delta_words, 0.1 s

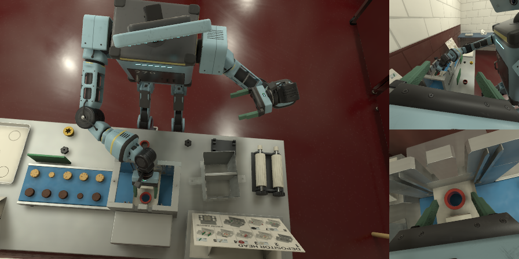R -124 1337 261, -3 82 -57, -100 1 6, 78. L 241 985 543, -96 18 -22, -16 28 95, 110. Base. Camera 1506, 7 91 40, 100 -7 0

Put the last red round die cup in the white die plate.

R left 2 up 29 away 20 tipaway 1 tipleft 1 L right 0 B500500500
